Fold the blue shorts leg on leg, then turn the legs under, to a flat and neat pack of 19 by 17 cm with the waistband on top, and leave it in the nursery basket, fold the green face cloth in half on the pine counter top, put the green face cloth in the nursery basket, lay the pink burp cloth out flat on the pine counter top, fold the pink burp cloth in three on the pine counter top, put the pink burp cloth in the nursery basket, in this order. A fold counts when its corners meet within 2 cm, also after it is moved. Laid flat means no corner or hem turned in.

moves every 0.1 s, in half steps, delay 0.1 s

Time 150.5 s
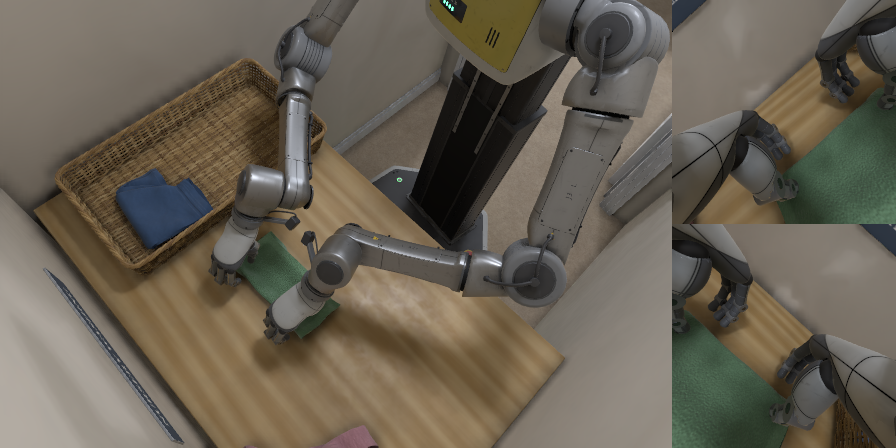C562 R464767358504600505438506422039t514523634i524578635m506578635r488578631e495710463 L491767330505600504581494558039t514477634i525422635m507422636r489421631e597702334

R504522505 L504522505
R503518503 L503518503
R503514503 L503516503
R502508501
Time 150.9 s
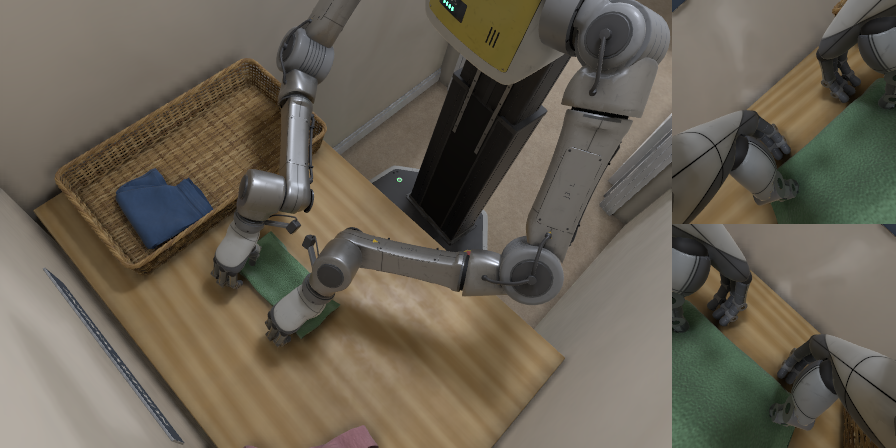C562 R464771358504600505438506422039t514523634i524578635m506578635r488578631e496710463 L491771330505600504581494558039t514477634i525422635m507422636r489421631e597704336

L501502502
Lt500501500
hold
R501502504t500501500i500499500m500499500r500499500 Lt500498500i500501500m500502500r500502500
R504502505t501505500i500496500m500495500r500496500 L503500503t501495500i500504500m500505500r500505500
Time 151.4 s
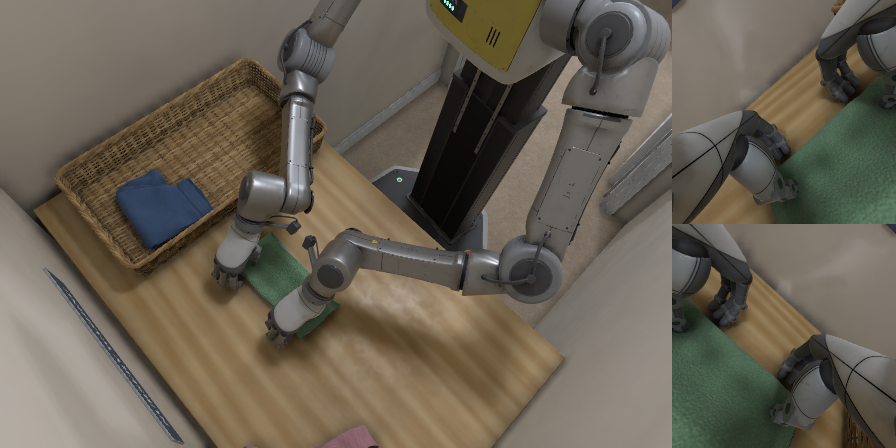C562 R464772358504600505438506422039t514523634i524578635m506578635r488578631e497710462 L491772331505600504581494558039t514477634i525422635m507422635r489421631e597704336

R504502507 L506500507m500505500r500505500
R505500509i500496500m500495500r500496500 L508500506t501495500i500504500m500505500r500505500
R505502509t501504500i500496500m500495500r500496500 L506502507t501496500i500504500m500505500r500505500
R506502507i500496500m500495500r500496500 L505502505t501496500i500504500m500505500r500505500
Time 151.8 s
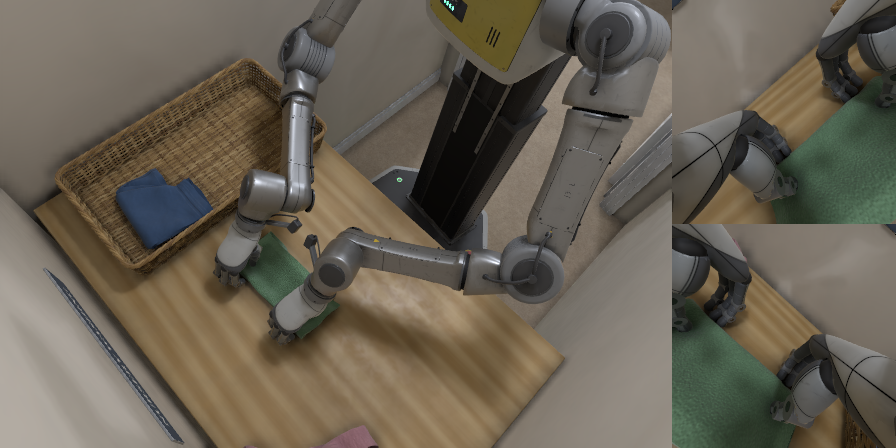C562 R465772359504600505438506422030t515527634i524574635m506573635r488574631e497711463 L492772331505600504581494558029t515472634i525426635m507427636r489427631e598704336

R506500507t500502500i500496500m500495500r500496500 L506500507t501496500i500504500m500506500r500505500
R506502507t500502500i500496500m500495500r500496500 L506500507i500504500m500506500r500505500
R504502507t500502501i500496500m500495500r500496500 L506502507t501497500i500504500m500506499r500505500
R505500509t500502501i500496500m500495500r500496500 L506502507t501497500i500504500m500506499r500506500
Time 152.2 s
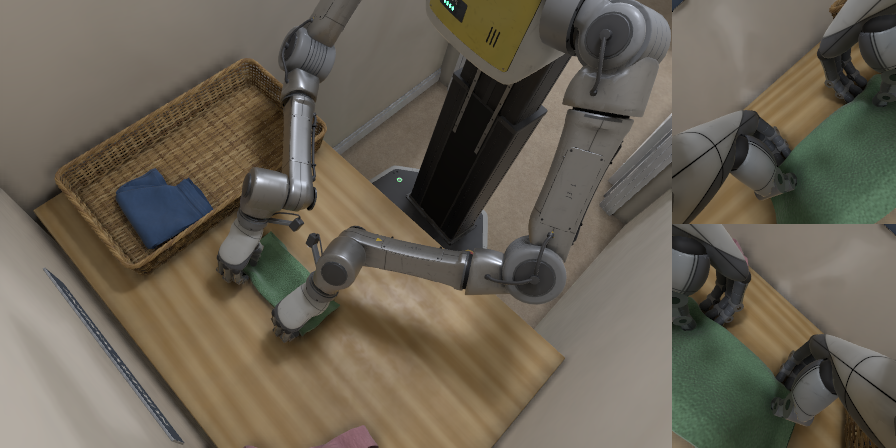C562 R466772360504600505438506422020t515531633i524569635m506567635r489569631e497712465 L493772332505600504581494558019t516468634i525431635m507434636r489433632e599705336

R505502509t500502501i500496500m500495500r500496500 L508502506t501497500i500505500m500505500r500506500
R507502509t501503500i500496500m500494500r500496500 L508502506t500497500i500505500m500505500r500506500
R505502509t501504500i500495500m500494499r500496500 L506502507t500497501i500505500m500505500r500506500
Rt501504500i500495500m500494499r500496500 L506502507t500497501i500506500m500506500r500506500
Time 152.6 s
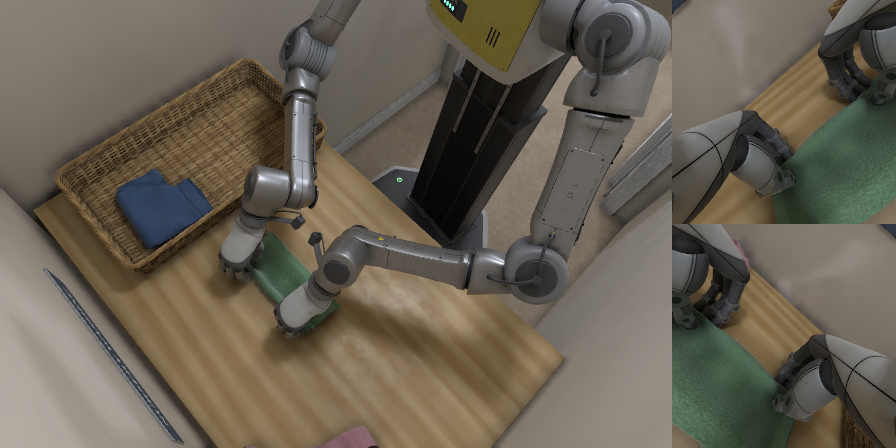C562 R467772361504600505438506421011t516536634i525564635m506561636r489564631e497712466 L494772333505600504581494558010t516464634i525435636m507440636r489441632e600705336

Ri500494500m500494500r500496500 Lt501496500i500506499m500506499r500506500
Rt501504501i500493500r500495500 Lt501494500i500507499m500507499
Rt501505500i500492499m500493499r500495500 Lt501493500i500507500
Rt500501500i500491498m500497499r500495500 Lt500498499m499503498
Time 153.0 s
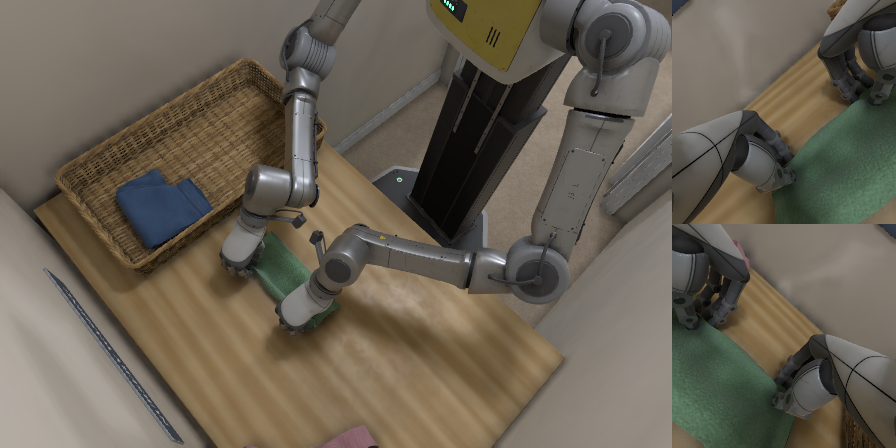C562 R467771361504600505438506421005t516537635i525560637m507557637r489559631e497713466 L494772333505600504581494558004t516462635i525440636m507443637r489448632e600705336

Rt501510497i498491497m500494497r500494500 L502504501i499508498
Rt502518494i497489496m499492496r500496500 Lt502487497i498506498m499508497
Rt503524492i496487495m499491496 Lt503480495i497508497m499510497
Rt503524492 Lt503474492i497510495m499511496
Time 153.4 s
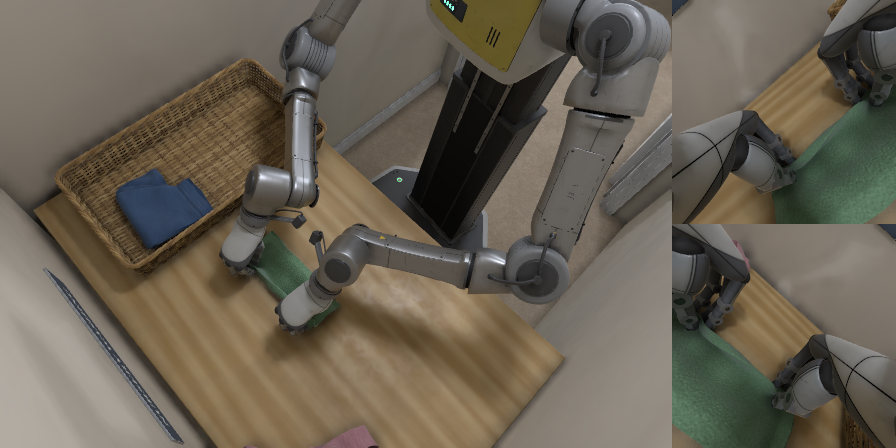C562 R467771361504600505438506422004t516536635i526556636m507556637r489552631e497713466 L494772333505600504581494558003t516463635i526445636m507444637r489448632e600705336

Rt503523492 Lt503475492
Rt503523492 Lt503476491
Rt503523492 Lt503476492
R499502502t503523492 L500502500t503476492
R496496501t503523492 L498496499t503476492
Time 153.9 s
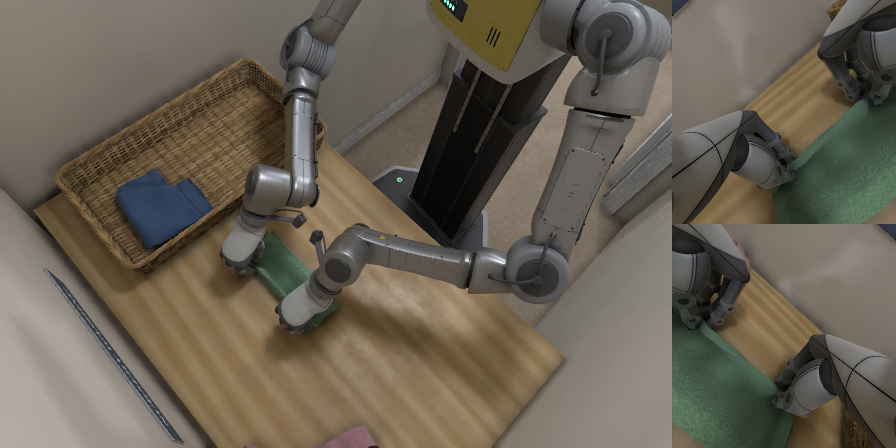C562 R467771362504600505438506421002t516537635i525554636m507556637r489551631e497713466 L494771333505600504581494558002t516461636i526443636m507444638r489448632e600705336

R493492498t503523492 L495492495t503476492
R493488496t503523493 L493488491t503476492
R492486494502500499500t503523492 L492486492500500500500t503476492
R490486493t503523492 L492486492t503476492
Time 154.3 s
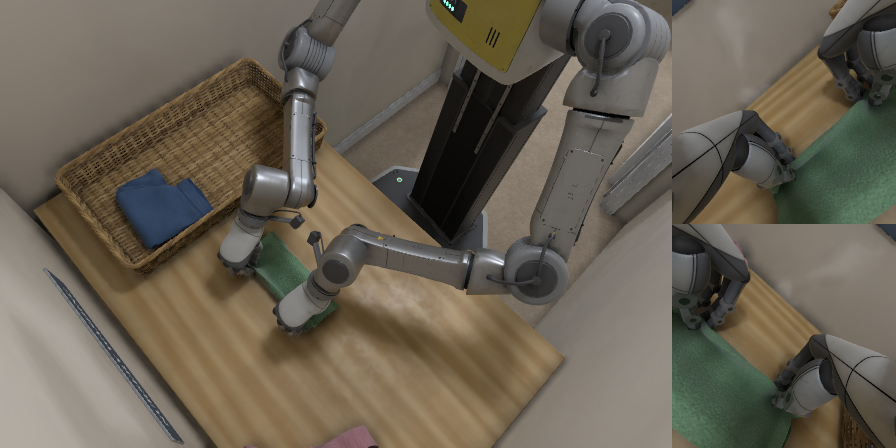C562 R466770361504600505438506422002t516537635i525554636m507556637r489551631e497712465 L493770332505600504581494558001t516461636i526444636m507443638r489448632e599704336

R487490489t503523492 L489490489t503476492
R487496489499500498500t503523492 L486494487501500498500t503476492
R484498488501500498500t503523492 L484498488t503476492i497512496
R484496488t503523492 L484498488501500498500t503476491e476488494
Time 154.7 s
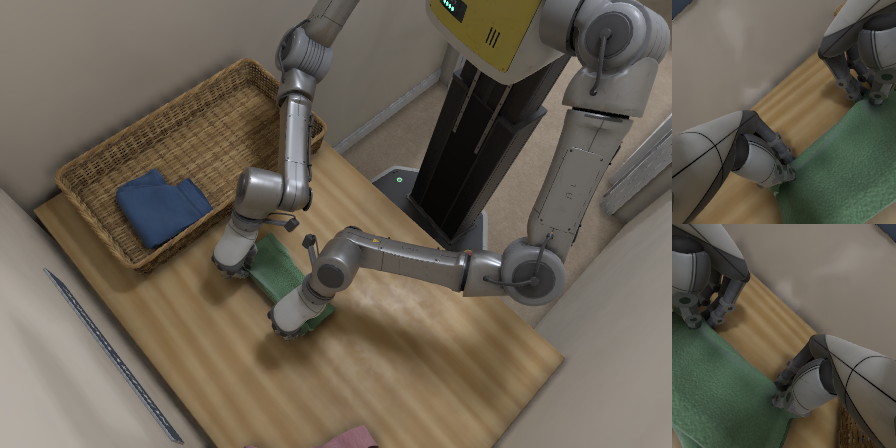C562 R463769358505600506438507422002t516537635i525555636m507556637r489551631e496710462 L491769329506600504581493558001t517461636i526443636m507443638r489448632e596703335

R484496488502500499500t503523492 L484496488t503476491e474486495
R484498488502500499500t503523492 L486496485501500498500t503476491
R484498488501500498500t503523492 L486498487501500498500t503475491
R486498487501500498500t503523492 L486498487501500498500t503475491
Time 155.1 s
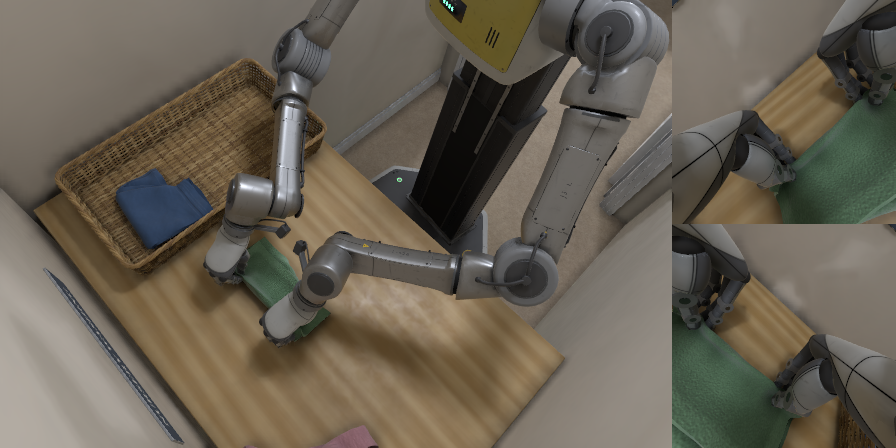C562 R460769355506600508439510422002t516537635i525555636m507556637r489551631e494706457 L487769326508600506581490558001t516461636i526445636m507443638r489449632e592700334

R487496489t503523492 L487498489501500498500t503475491
R487498491502500499500t503523492 L489498491t503475491
R490498494t503523492 L492498494t503475491
Rt503523492 Lt503475491
